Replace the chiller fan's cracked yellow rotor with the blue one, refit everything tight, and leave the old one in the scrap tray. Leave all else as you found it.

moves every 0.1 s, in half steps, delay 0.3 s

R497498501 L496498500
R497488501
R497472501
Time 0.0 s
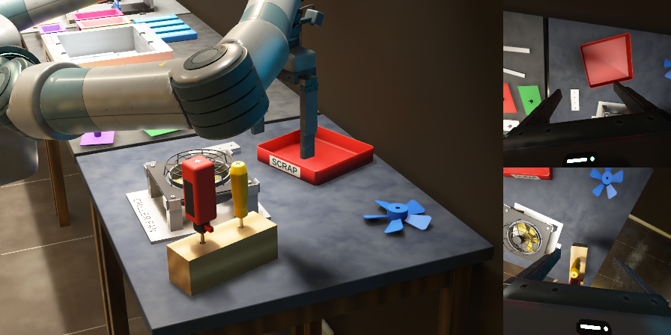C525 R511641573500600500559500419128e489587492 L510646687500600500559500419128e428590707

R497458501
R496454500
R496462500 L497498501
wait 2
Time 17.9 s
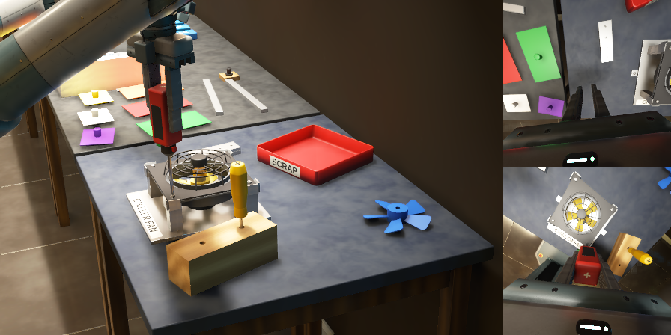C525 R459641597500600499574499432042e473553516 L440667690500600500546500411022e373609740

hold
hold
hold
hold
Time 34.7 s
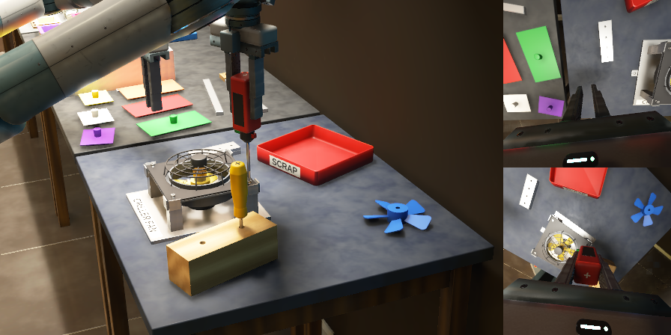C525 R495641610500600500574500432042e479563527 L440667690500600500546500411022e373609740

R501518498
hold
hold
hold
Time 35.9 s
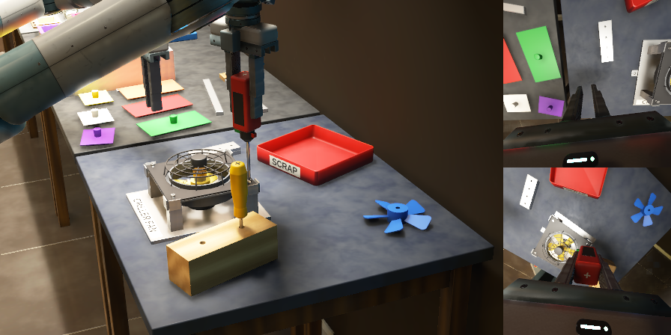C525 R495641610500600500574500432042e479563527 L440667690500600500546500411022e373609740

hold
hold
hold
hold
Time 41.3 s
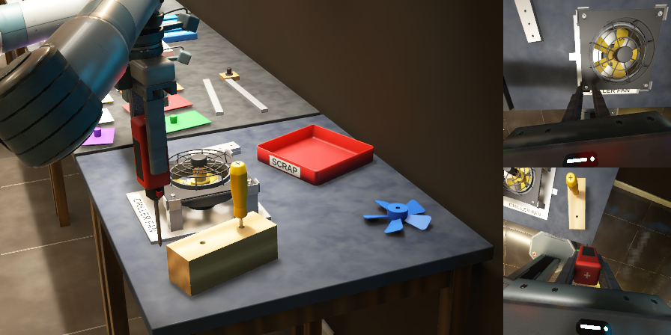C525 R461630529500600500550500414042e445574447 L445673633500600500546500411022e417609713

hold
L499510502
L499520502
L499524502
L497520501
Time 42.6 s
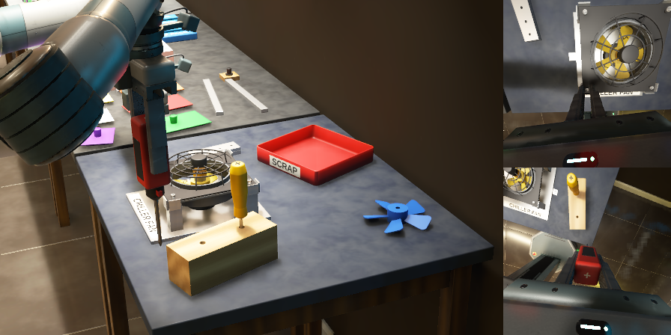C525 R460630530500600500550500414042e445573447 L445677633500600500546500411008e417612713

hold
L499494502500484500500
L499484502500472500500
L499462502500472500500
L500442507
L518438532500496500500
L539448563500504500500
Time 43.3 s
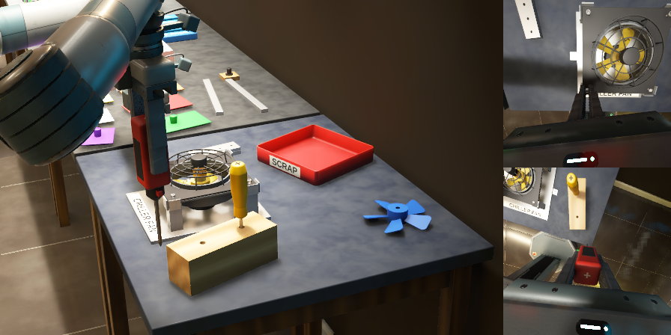C525 R461630530500600500550500414042e445573447 L445676633500600500552500415008e417612713

L557468591500506500500e457484540
L565488605500506500500e455496540
L569504610501506498500e457504537
L569514610501508498500
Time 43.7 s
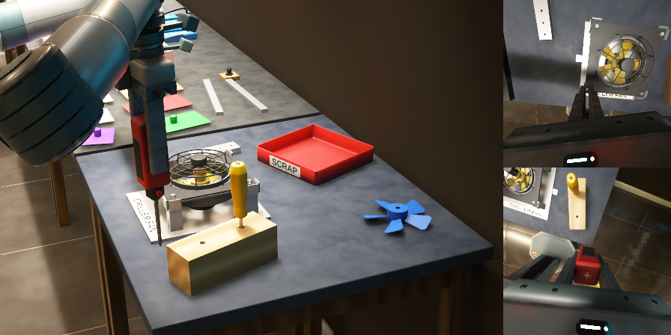C525 R460630529500600500550500414042e445573447 L448667637500600500557500418008e415606715

L572518609501508498500
L572520609501508498500
L570528608501506498500
L569532607502506497500
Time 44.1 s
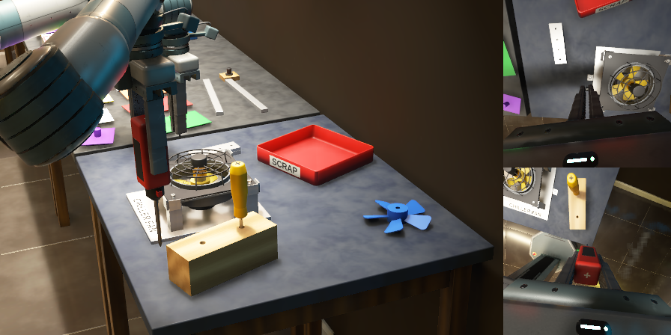C525 R460630530500600500550500414042e445574447 L459667655499600499554500416008e407607722

L567538606502506497500
L566544603502508497500e504518498
L555550587
L544556566501506498500
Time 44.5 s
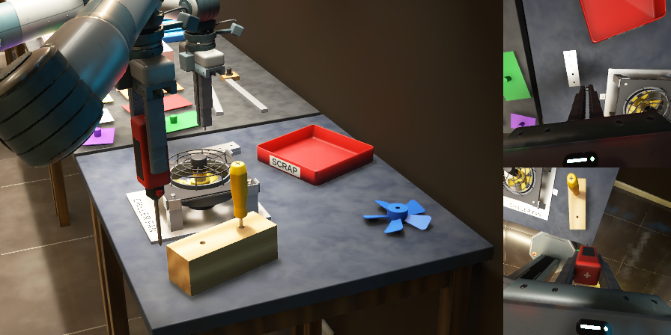C525 R460630530500600500550500414042e445574447 L472671673499600499550500414008e404610724

L526552539
L513546517
L502534504
L498524499
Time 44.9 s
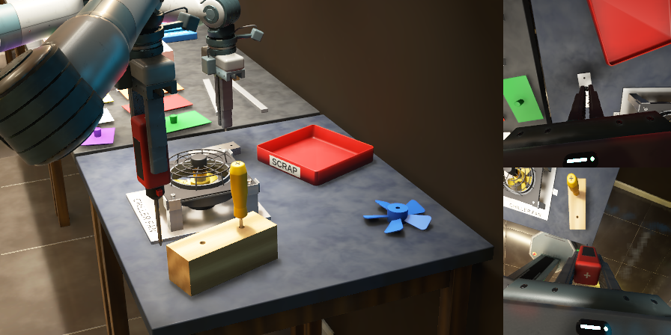C525 R461630530500600500550500414042e445573447 L482679689499600499547500412008e404613724

L497514501
hold
L497502501
hold
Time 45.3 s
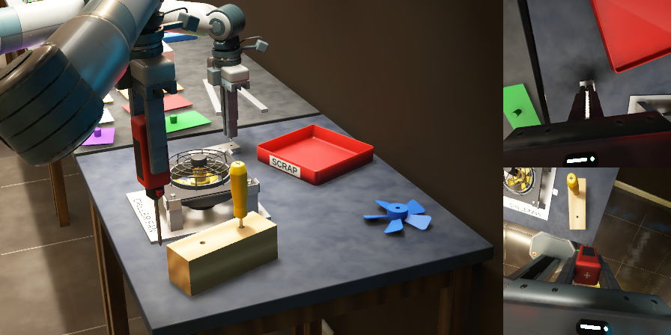C525 R460630530500600500550500414042e445573447 L484686691500600500546500411008e405617724

hold
hold
hold
hold
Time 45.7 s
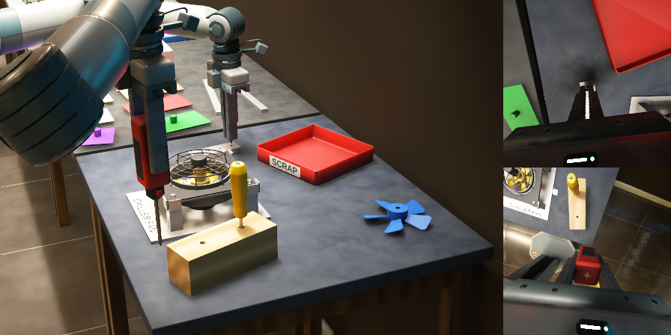C525 R460630530500600500550500414042e445573447 L483687691500600500546500411008e405618724

L499502502
L499508502
L500512500
L498514499
L498512499
L497514501
L497510501
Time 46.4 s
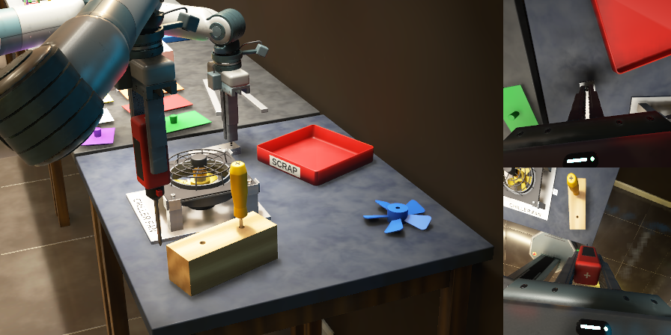C525 R460630530500600500550500414042e445573447 L484688691500600500546500411008e405618724

hold
L497498501
hold
hold
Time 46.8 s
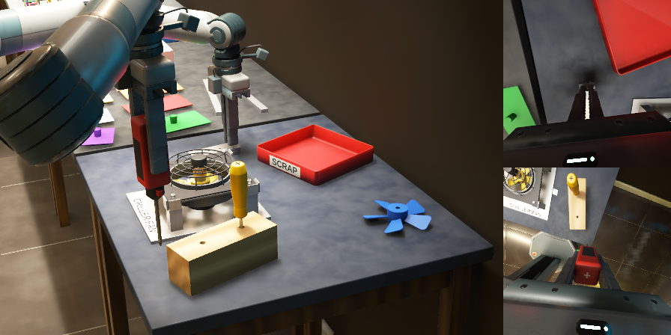C525 R460630530500600500550500414042e445573447 L484690691500600500546500411008e405619724

hold
hold
hold
L497498501500500500515
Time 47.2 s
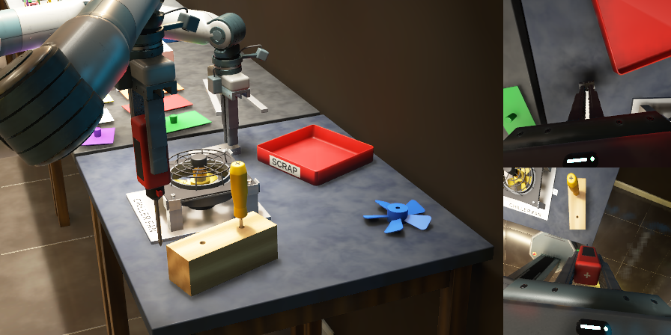C525 R461630530500600500550500414042e445574447 L484690691500600500546500411008e405619724

hold
hold
hold
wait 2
L497480501
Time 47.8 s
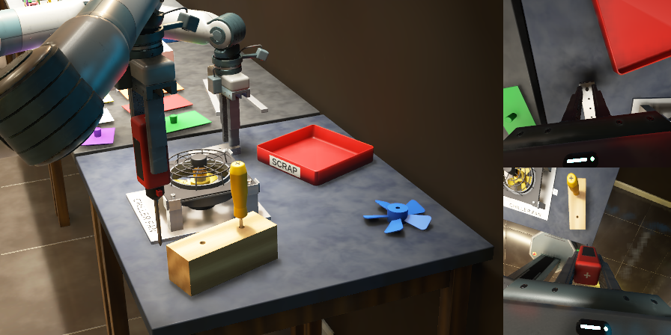C525 R460630530500600500550500414042e445573447 L484690691500600500546500411023e405619724

L498460496
L497434475
L495422446
L493422414
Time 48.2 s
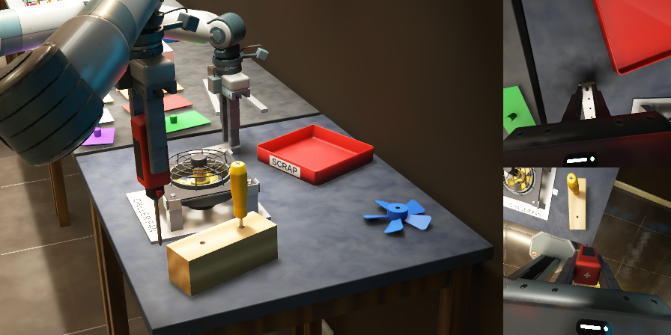C525 R460630530500600500550500414042e445573447 L484690691500600500546500411023e405619724

L492434397
L490446384e548470459
L491456380500500500500
L490466377
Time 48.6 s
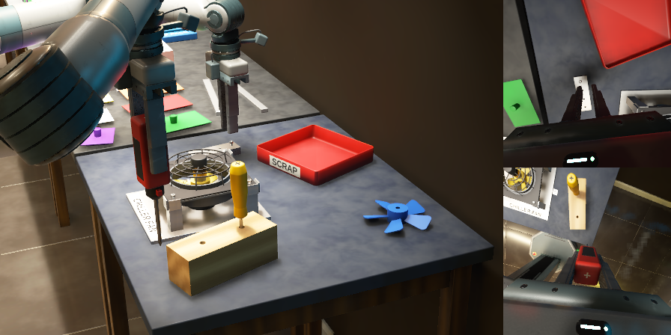C525 R460630530500600500550500414042e445573447 L483679684500600500546500411023e407614722

L490480377
L490500393
L492518416
L495532450
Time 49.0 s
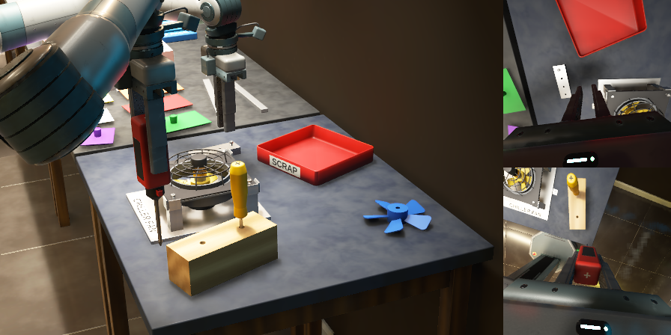C525 R461630530500600500550500414042e445573447 L482671664500600500546500411023e415609715

L496534479
L496528495
L497520501
L497512501
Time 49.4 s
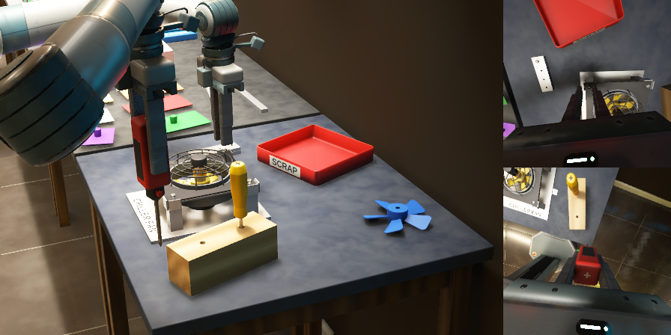C525 R461630530500600500550500414042e445573447 L481672648500600500546500411023e422611708

hold
hold
hold
L497498501500500500477
